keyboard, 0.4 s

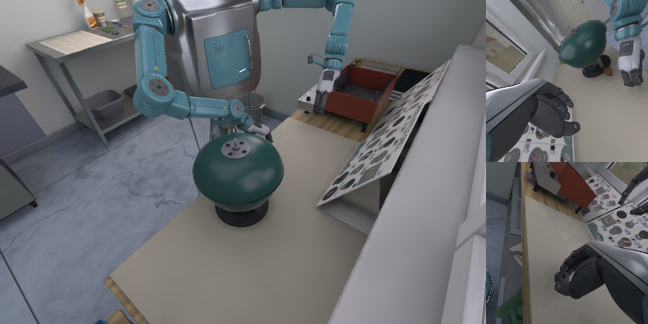R 37 656 791, 0 100 1, 99 0 12, 21, tips 15 28 124, 23 64 125, 7 64 126. L 257 490 790, -4 99 -9, 33 10 94, 30, tips 15 -24 125, 24 -69 126, 6 -69 125. Base. Camera 1492, -4 68 73, 100 5 0

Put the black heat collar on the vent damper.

R> a12 r83 s39 x15 thumb 1 2 0 index 0 -1 -1 middle -1 -2 -1 L> x1
